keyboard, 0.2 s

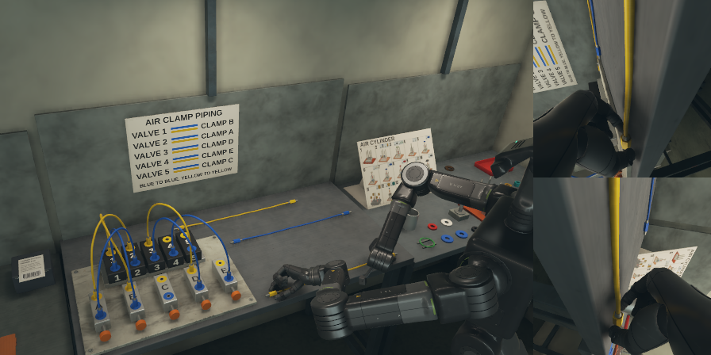R 515 1100 1304, 75 55 37, -43 -3 90, 12, tips 13 28 124, 15 66 126, 6 43 74, -10 40 66, -21 39 60. L 87 1101 1094, -75 55 -36, 45 3 -89, 12, tips 13 -27 124, 15 -66 125, 7 -43 74, -10 -40 66, -21 -39 59. Base. Camera 1110, 3 52 86, 100 -5 0

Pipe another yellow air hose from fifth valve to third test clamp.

R> r1 x12 L> r1 x7
